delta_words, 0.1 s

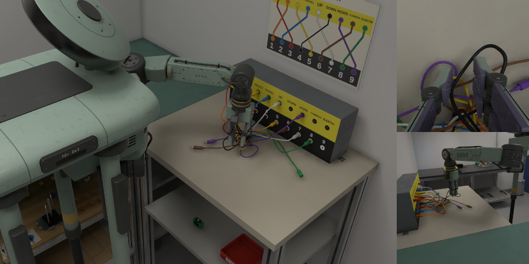R 165 926 1272, 1 100 0, -95 1 32, 24. Base. Camera 997, 2 58 82, 100 -3 0

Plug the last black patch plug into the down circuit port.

R right 15 up 19 away 18 ccw 14
